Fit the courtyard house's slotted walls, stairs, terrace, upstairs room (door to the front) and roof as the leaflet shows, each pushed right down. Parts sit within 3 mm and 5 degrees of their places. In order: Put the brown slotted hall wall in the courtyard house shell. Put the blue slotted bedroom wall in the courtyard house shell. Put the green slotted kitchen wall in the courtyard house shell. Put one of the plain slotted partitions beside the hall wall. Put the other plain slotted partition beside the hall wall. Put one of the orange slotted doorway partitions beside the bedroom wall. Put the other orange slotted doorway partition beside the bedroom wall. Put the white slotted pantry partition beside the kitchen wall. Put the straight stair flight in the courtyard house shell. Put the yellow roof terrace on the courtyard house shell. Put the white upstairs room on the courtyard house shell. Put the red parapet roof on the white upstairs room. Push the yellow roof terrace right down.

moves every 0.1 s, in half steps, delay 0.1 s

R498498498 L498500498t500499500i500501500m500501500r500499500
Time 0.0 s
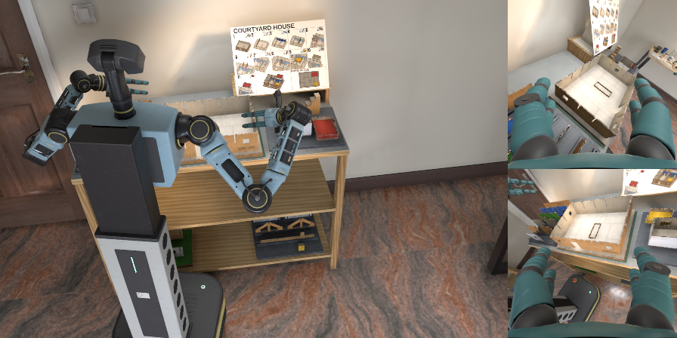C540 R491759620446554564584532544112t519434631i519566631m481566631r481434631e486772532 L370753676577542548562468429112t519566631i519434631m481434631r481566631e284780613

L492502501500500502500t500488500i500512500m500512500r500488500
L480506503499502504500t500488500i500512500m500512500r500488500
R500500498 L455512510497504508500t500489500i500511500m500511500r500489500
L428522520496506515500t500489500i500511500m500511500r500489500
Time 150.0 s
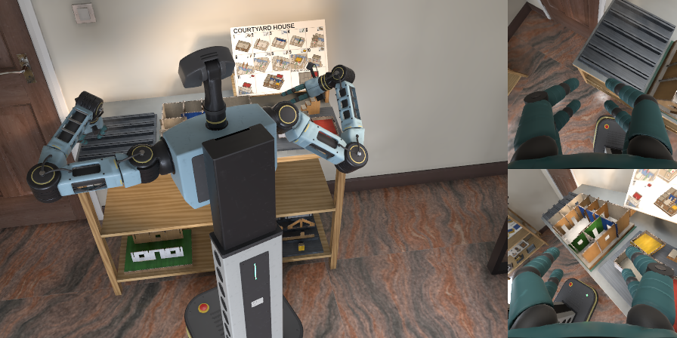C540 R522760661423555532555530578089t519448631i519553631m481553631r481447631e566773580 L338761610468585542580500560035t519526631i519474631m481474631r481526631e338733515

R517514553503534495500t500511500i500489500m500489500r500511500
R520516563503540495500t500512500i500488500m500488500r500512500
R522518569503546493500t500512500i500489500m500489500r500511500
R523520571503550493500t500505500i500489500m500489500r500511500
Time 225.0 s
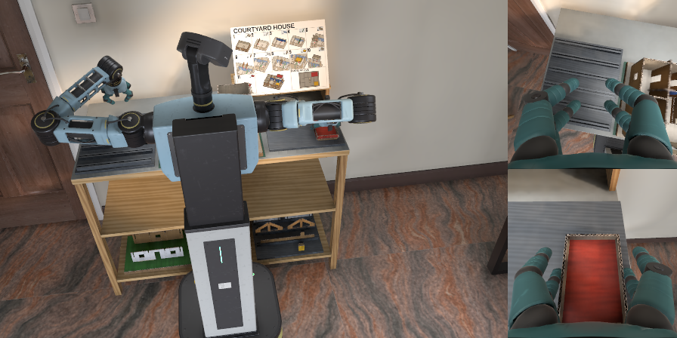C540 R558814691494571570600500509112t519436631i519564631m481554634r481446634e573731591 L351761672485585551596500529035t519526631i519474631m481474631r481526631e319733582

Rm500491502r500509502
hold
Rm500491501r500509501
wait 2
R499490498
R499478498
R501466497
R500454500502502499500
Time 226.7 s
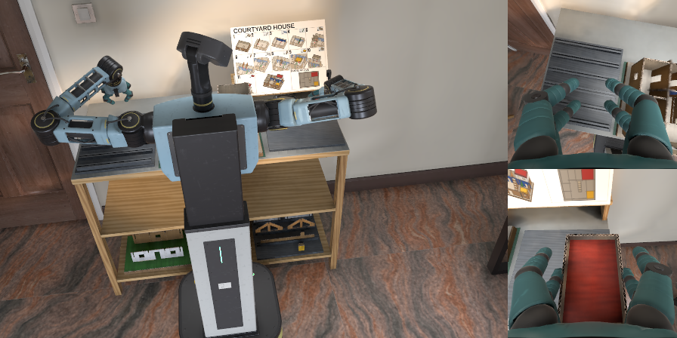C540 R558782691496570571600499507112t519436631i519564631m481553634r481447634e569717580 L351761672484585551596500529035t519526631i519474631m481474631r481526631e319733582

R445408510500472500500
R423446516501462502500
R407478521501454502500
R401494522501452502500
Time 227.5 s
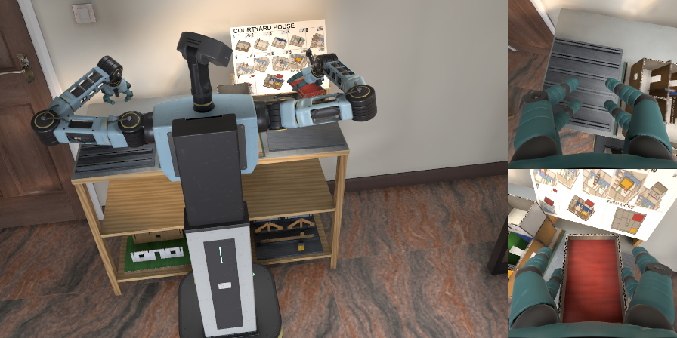C540 R534765696469571563589499545112t519436631i519564631m481553634r481447634e571723588 L351761672485585551596500529035t519526631i519474631m481474631r481526631e319733582

R397506523501450502500
R397506523501450502500
R397506523500450500500
R397504523500450500500
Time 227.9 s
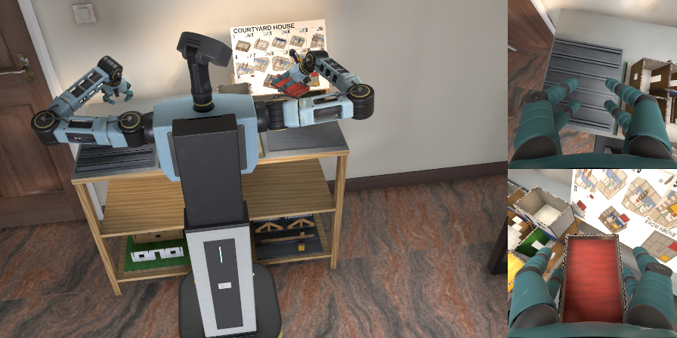C540 R517766700453571552574499568112t519436631i519564631m481553634r481447634e573730601 L351761672485585551596500529035t519526631i519474631m481474631r481526631e319733582

R396506521500450500500
R396504521501452502500
R394506522501452502500
R395506524500452500500e446546608
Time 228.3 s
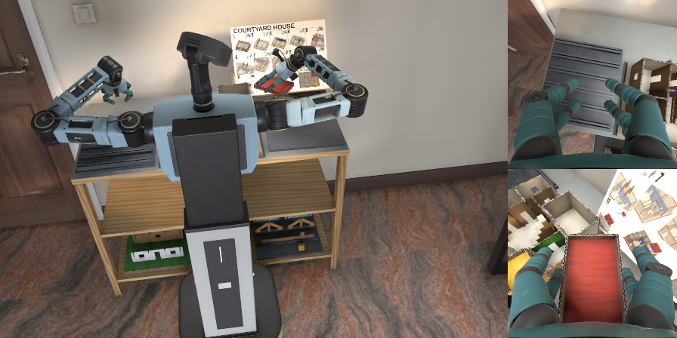C540 R500767704440571537552499585112t519436631i519564631m481553634r481447634e570739617 L351761672484585551596500529035t519526631i519474631m481474631r481526631e319733582

R395504524500450500500e438538606
R395504524500450500500
R394504522500450500500
R394504522500452500500
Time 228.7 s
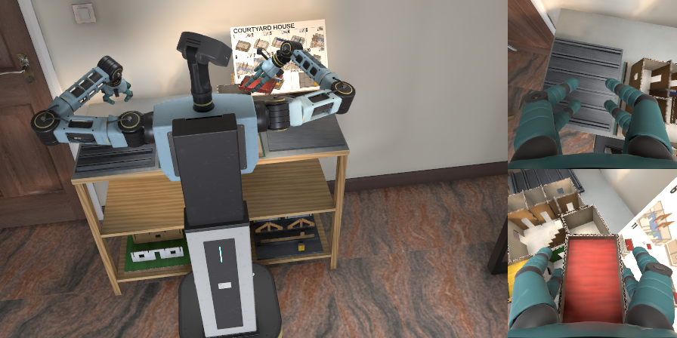C540 R481769708432571516523500597112t519436631i519564631m481553634r481447634e557747638 L351761672484585551596500529035t519526631i519474631m481474631r481526631e318733582

R398506520500454500500
R406504519503456501500
R425504515503466501500
R447502509502476499500
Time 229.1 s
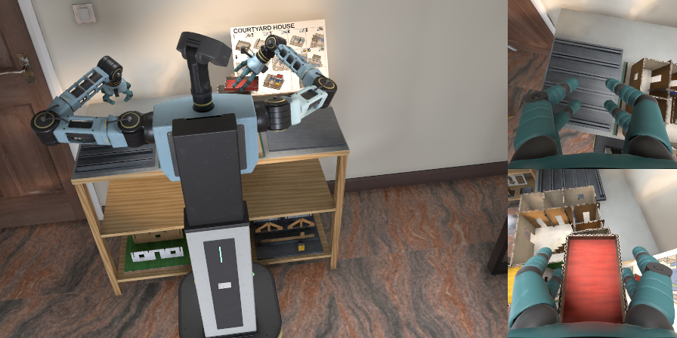C540 R467769711430571500500500600112t519436631i519564631m481553634r481447634e546749649 L350761672484585551596500529035t519526631i519474631m481474631r481526631e319733582

R469500503502486499500
hold
hold
hold
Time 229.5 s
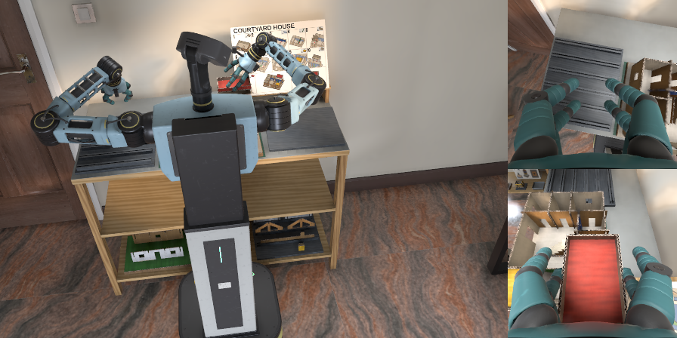C540 R460770712430571492489500599112t519436631i519564631m481553634r481447634e538749654 L350761672485585551596500529035t519526631i519474631m481474631r481526631e318733582

hold
hold
hold
R503500501
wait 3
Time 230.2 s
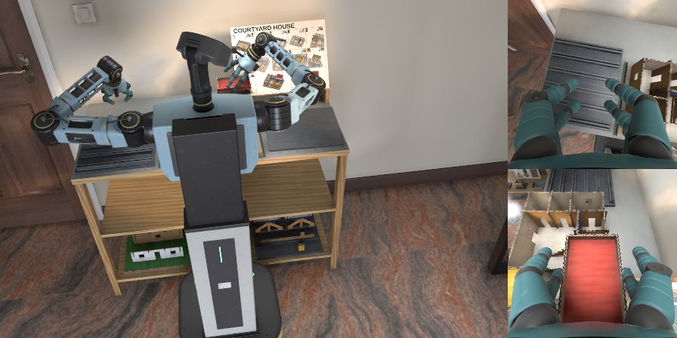C540 R459770712430571492489500599112t519436631i519564631m481553634r481447634e538749654 L350761672485585551596500529035t519526631i519474631m481474631r481526631e318733582

hold
R501500495497500502500
R500504493493500504500
R499506491492498507500
R499506494492498507500
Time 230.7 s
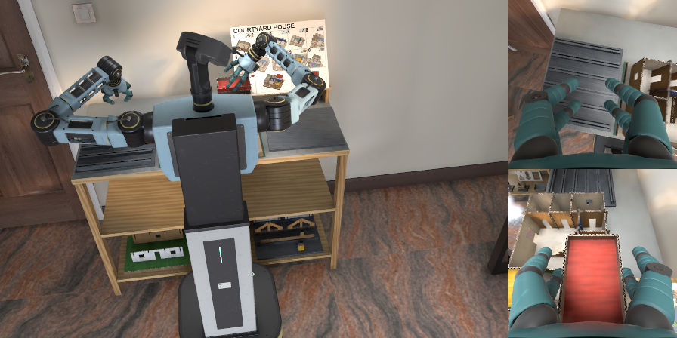C540 R459770712429570491488502599112t519436631i519564631m481553634r481447634e538749654 L350761672485585551596500529035t519526631i519474631m481474631r481526631e319733582

R500506496491498505500
R501508497
R502508499
R504508502
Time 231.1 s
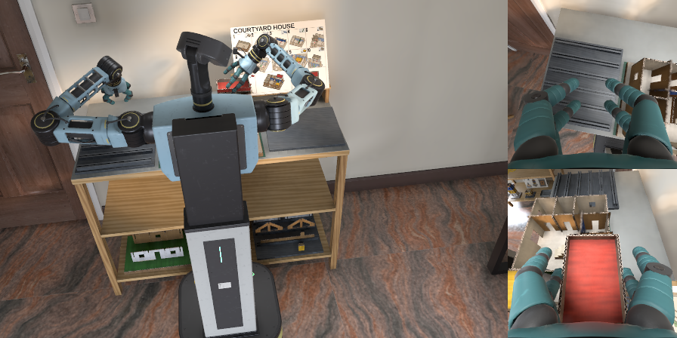C540 R459772712428568487487505599112t519436631i519564631m481553634r481447634e537751654 L350761672485585551596500529035t519526631i519474631m481474631r481526631e319733582

R508504505
R507502503502502499500
R503502501503500498500
R501504497508500498500
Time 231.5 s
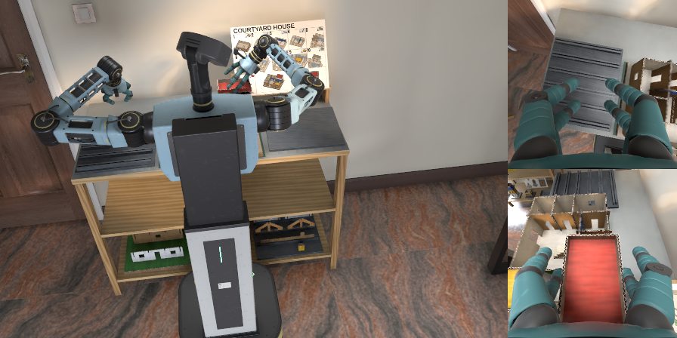C540 R460773713428568488488505599112t519436631i519564631m481553634r481447634e537751654 L350761672485585551596500529035t519526631i519474631m481474631r481526631e318733582

R499508494510500497500
R498510492510500497500
R500512493
R499514494503500498500
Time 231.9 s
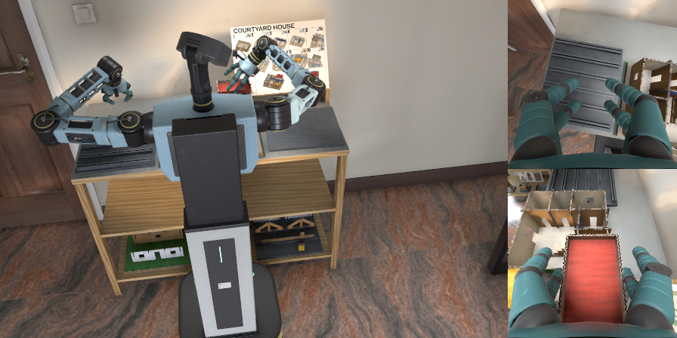C540 R459774712429570491488501599112t519436631i519564631m481553634r481447634e538751653 L350761672485585551596500529035t519526631i519474631m481474631r481526631e318733582

R500514496
R500510496
R501500497
R502498499
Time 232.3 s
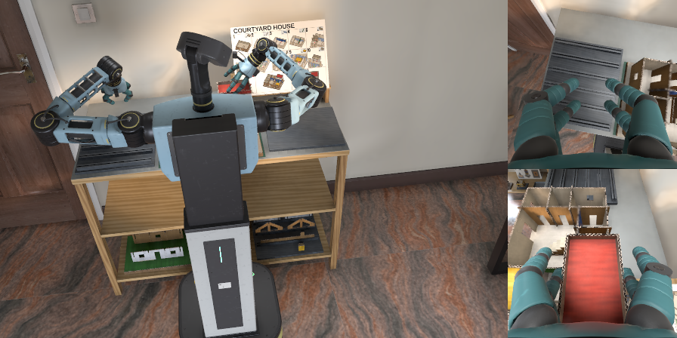C540 R459775712430570492488500599112t519436631i519564631m481554634r481447634e538752653 L350761672485585551596500529035t519526631i519474631m481474631r481526631e319733582

hold
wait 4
R501498497m500496501r500504501
R501496497m500501500r500499500
R501492497t500498500i500502500m500503500r500498500
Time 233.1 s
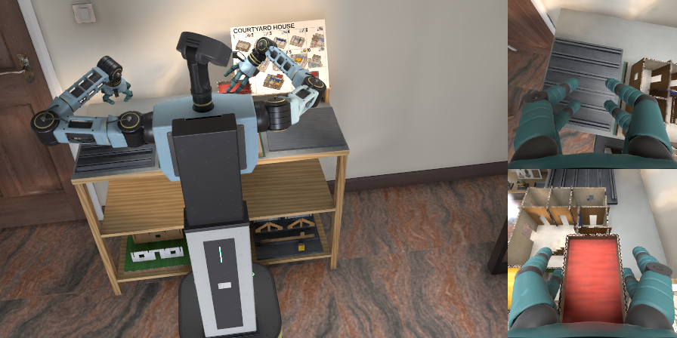C540 R459775712430570491488500599112t519436631i519564631m481554634r481447634e538752653 L350761672485585551596500529035t519526631i519474631m481474631r481526631e319733582

R502486499
R501472497
R502454496m500502500r500498500
R504432488m500505499r500493499
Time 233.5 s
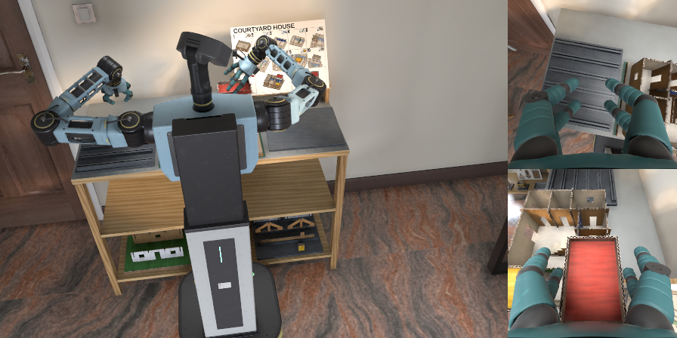C540 R459771712430570491488500599112t519434631i519566631m481557634r481445634e538750653 L350761672485585551596500529035t519526631i519474631m481474631r481526631e319733582

R511414472m500507498r500492498
R523418442m500506498r500493498
R536432408m500505498r500495498
R545450389r500496499
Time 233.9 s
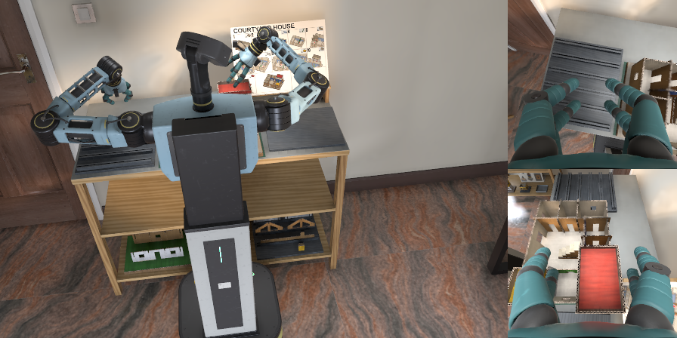C540 R461760707430571492488500599112t519434631i519566631m481563632r481437632e541747652 L350761672485585551596500529035t519526631i519474631m481474631r481526631e319733582

R546464383
R539474402
R528484427m500501500
R515490456
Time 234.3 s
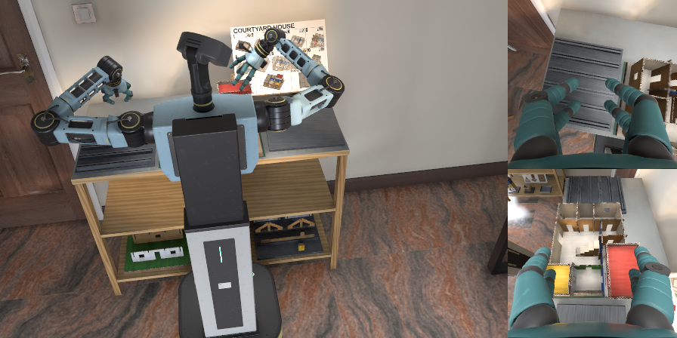C540 R468754690430571493489499599112t519434631i519566631m481565631r481434631e553746643 L351761672485585551596500529035t519526631i519474631m481474631r481526631e319733582

hold
hold
hold
hold
hold
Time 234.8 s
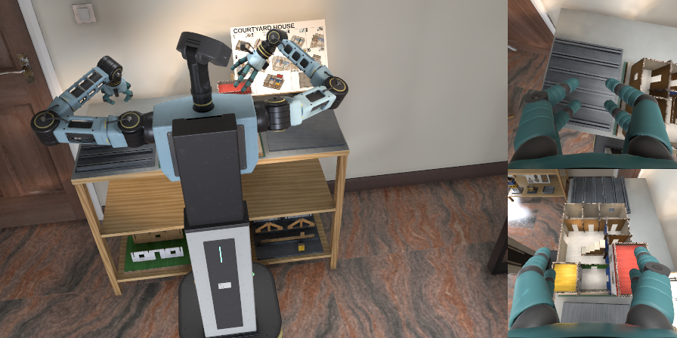C540 R469753686430570491488500599112t519434631i519566631m481566631r481434631e556745639 L350761672485585551596500529035t519526631i519474631m481474631r481526631e318733582

R502508487497500499500t500502501i500498501m500498501r500502501
R502518473t500507502i500490503m500490503r500510503
R505536446493502500500t500503501i500498501m500497501r500502501
R505554420490502499500t500506502i500490503m500490503r500510503
R506570405487502498500t500511502i500482503m500482503r500518503
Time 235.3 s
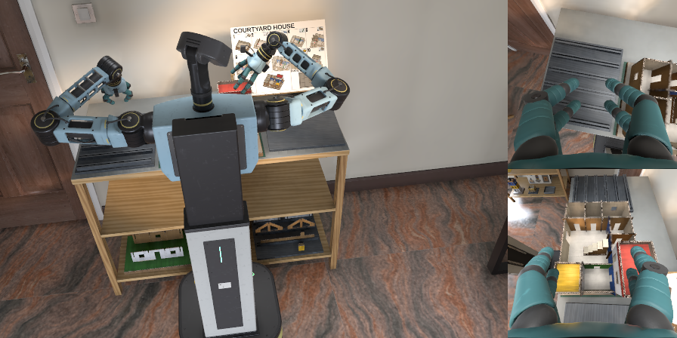C540 R470757681430570490488502599107t519438633i519561633m481561633r481439633e560746635 L350761672485585551596500529035t519526631i519474631m481474631r481526631e319733582

R506580405485502498500t500514502i500477503m500477503r500523503
R506588424t500496497i500506496m500506496r500494496
R505592446490500499500t500494498i500508498m500508498r500492498
R502582468t500491497i500516496m500516496r500484496
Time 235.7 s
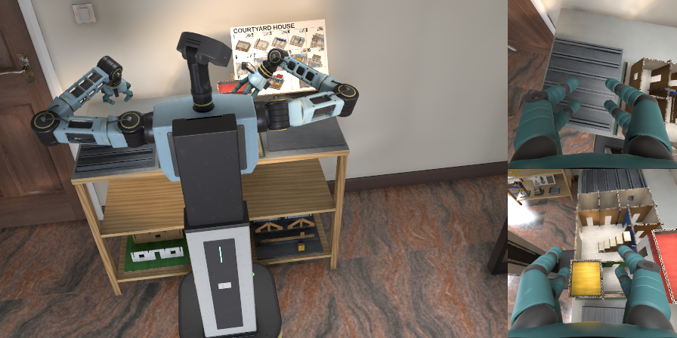C540 R470768669430570487490508599081t519448634i519545635m481545635r481454636e565746626 L351761672485585551596500529035t519526631i519474631m481474631r481526631e318733582

R502564485r500492497
R500538493t500497499
hold
R501506497i500501499
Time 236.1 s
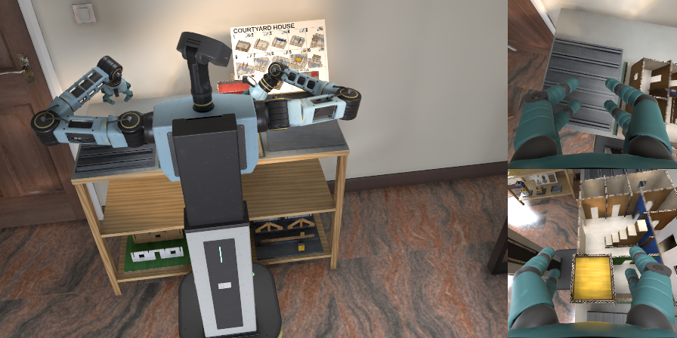C540 R470780665430570485490511599105t519439631i519561632m481560632r481440631e566747623 L351761672485585551596500529035t519526631i519474631m481474631r481526631e319733582

R501502497
hold
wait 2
R502504499
R502508499
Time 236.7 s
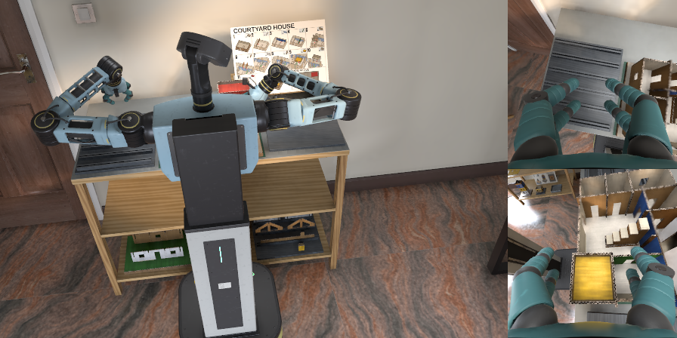C540 R470780665430570485490511599106t519439631i519561631m481561632r481439631e566747623 L350761672485585551596500529035t519526631i519474631m481474631r481526631e319733582

R501512497502500499500e498494504
R501514497
R501514497
R502514496
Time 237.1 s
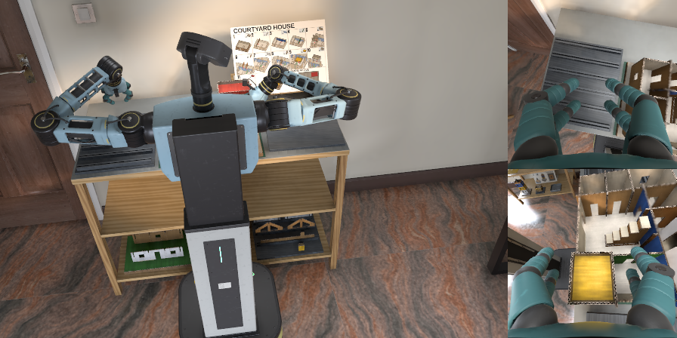C540 R470782665431570485490511599106t519439631i519561631m481561632r481439631e566746623 L351761672485585551596500529035t519526631i519474631m481474631r481526631e319733582

R502514496
R501516495
R500516496
R501514497
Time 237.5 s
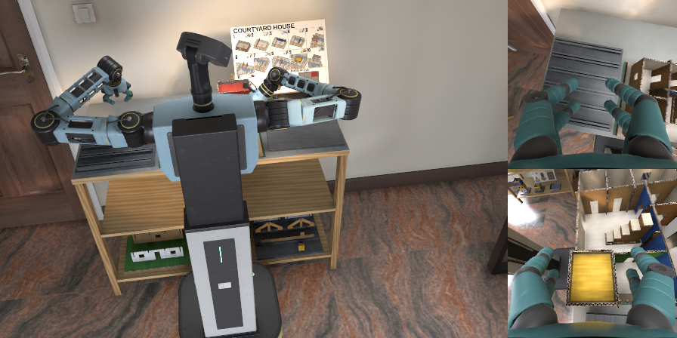C540 R471785665431570485490510599106t519439631i519561631m481561632r481439631e567746622 L350761672485585551596500529035t519526631i519474631m481474631r481526631e319733582

R501514497
R501514497
R501514497
R501514497
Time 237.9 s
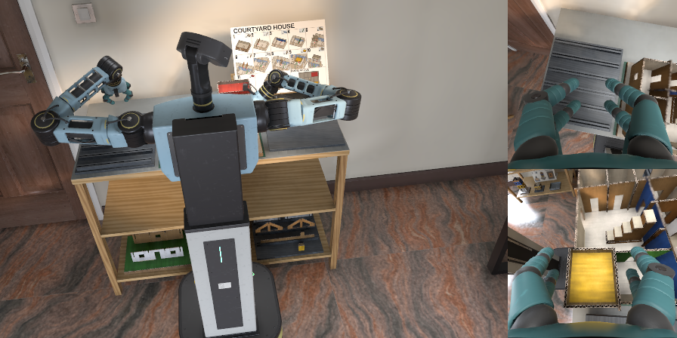C540 R471787664431570485490510599106t519439631i519561631m481561632r481439631e567747622 L350761672485585551596500529035t519526631i519474631m481474631r481526631e319733582

R502514496
R501512495
hold
R501504497
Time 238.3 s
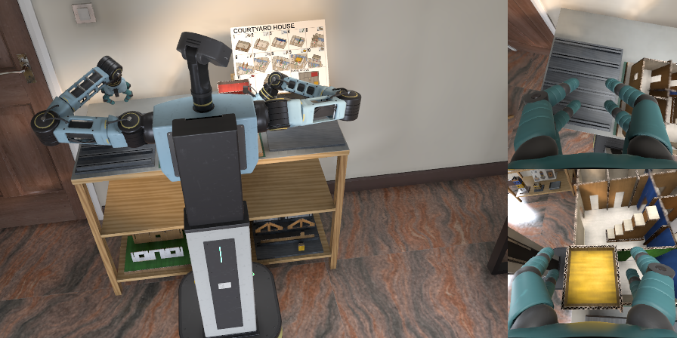C540 R471789664431571485490510599106t519439631i519561631m481561632r481439631e567747622 L350761672485585551596500529035t519526631i519474631m481474631r481526631e319733582

hold
hold
hold
Rm500499499r500503500
Rm500491502r500509502
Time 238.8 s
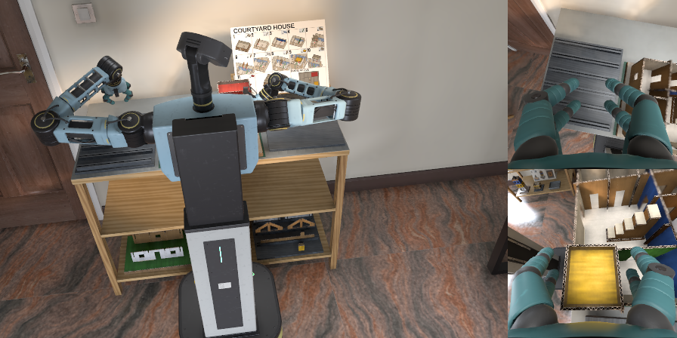C540 R471790664431571485490510599106t519439631i519561631m481561631r481439631e567747622 L350761672485585551596500529035t519526631i519474631m481474631r481526631e319733582

Rr500509502
Rm500491502r500509502
Rm500491502r500509502
Rm500491501r500509501
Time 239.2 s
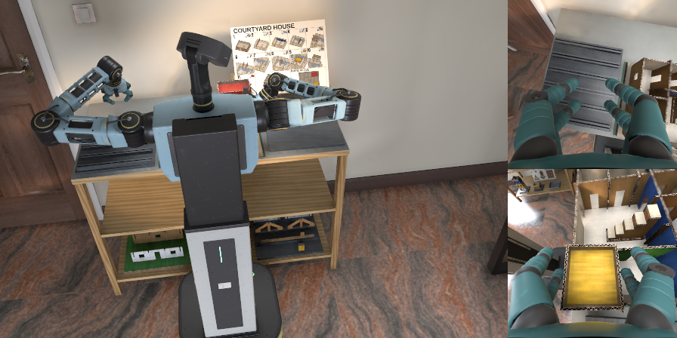C540 R471790664431571485490510599106t519439631i519561631m481552633r481449633e567748622 L350761672485585551596500529035t519526631i519474631m481474631r481526631e319733582

Rm500491501r500509501
Rm500491501r500509501
Rm500491501r500509501
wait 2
R501498497
R502496499500498500500
R501494502
R500496507
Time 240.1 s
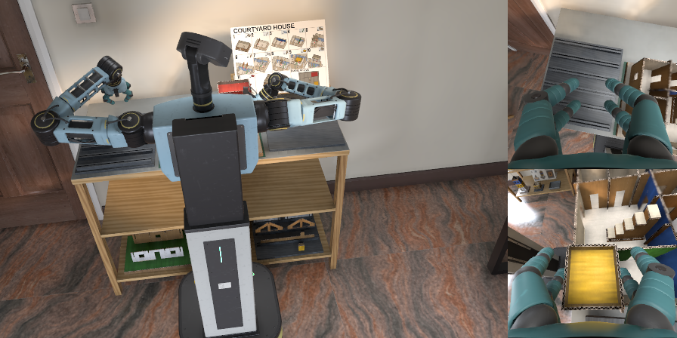C540 R471790664431571485489510599106t519439631i519561631m481548634r481452634e567747622 L350761672485585551596500529035t519526631i519474631m481474631r481526631e319733582

R499498505503500501500
R501502502508500502500
R501504497513500502500
R502506492515500502500
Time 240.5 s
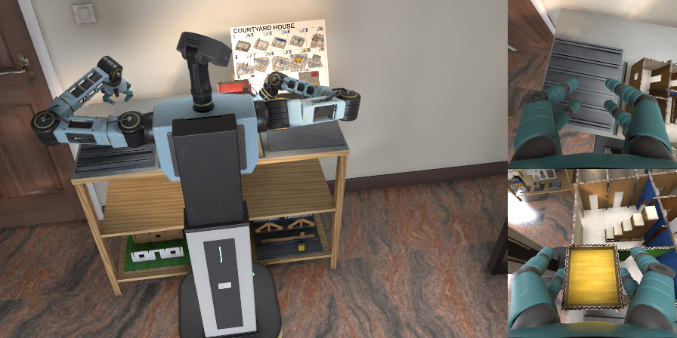C540 R471790665431570486489509599106t519439631i519561631m481548634r481452634e566748622 L350761672485585551596500529035t519526631i519474631m481474631r481526631e319733582

R502508492515500502500
R500510493
R501512495
R501512495
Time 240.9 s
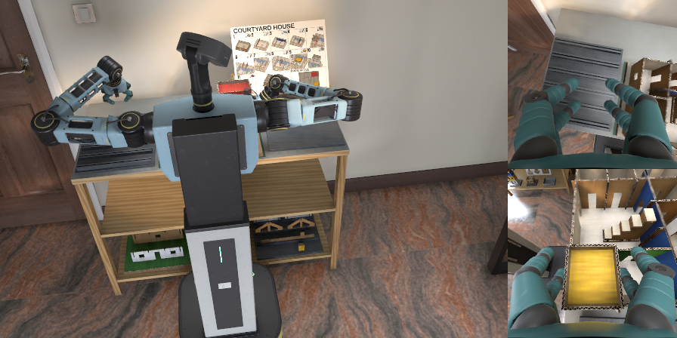C540 R471791664430571491489501599106t519439631i519561631m481548634r481452634e568746620 L350761672485585551596500529035t519526631i519474631m481474631r481526631e319733582

hold
R500498500
hold
R500494500
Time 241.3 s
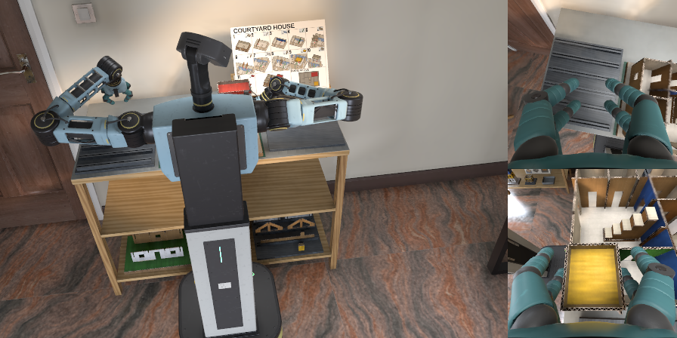C540 R471792664430571492489500599106t519439631i519561631m481548634r481453634e568746619 L350761672485585551596500529035t519526631i519474631m481474631r481526631e319733582

hold
R501498497
hold
hold
R501502497
